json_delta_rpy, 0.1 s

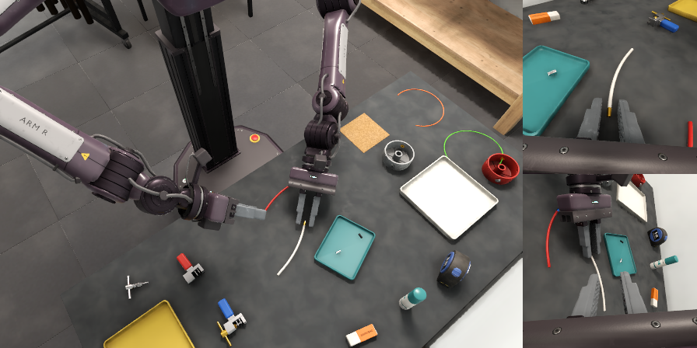R 497 -191 143, 41 71 -57, 73 13 67, 26. L 535 -76 15, 55 -64 -54, -76 -65 0, 20. Camera 768 -350 829, -42 28 -86, 59 81 -3

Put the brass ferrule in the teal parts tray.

{"left": {"position": {"x": 0.1, "y": 0.4, "z": 0.0}, "rotation": {"roll": 0.2, "pitch": -0.1, "yaw": 0.0}, "grip": 0.00}}
